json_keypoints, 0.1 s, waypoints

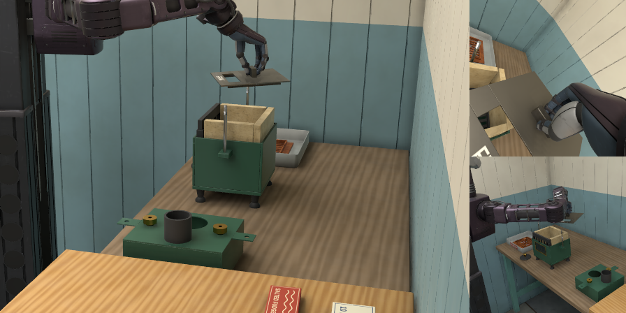R 534 -249 356, 11 -4 -99, 89 45 7, 5, tips 14 31 104, 17 50 105, 4 47 105, -11 43 102, -23 44 92. Base. Camera 513 -1968 683, -1 95 -30, 100 2 3
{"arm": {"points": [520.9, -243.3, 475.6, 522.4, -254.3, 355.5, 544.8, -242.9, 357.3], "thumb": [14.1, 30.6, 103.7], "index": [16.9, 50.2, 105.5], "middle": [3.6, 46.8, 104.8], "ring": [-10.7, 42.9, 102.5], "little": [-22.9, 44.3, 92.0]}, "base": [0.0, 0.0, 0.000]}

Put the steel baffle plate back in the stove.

{"arm": {"points": [509.3, -177.5, 456.0, 512.5, -187.3, 336.1, 531.9, -182.6, 337.9], "thumb": [12.2, 66.7, 80.8], "index": [16.4, 26.0, 93.4], "middle": [4.2, 36.1, 98.9], "ring": [-10.1, 38.5, 100.3], "little": [-22.8, 44.3, 92.1]}, "base": [0.6, 0.0, 0.000]}
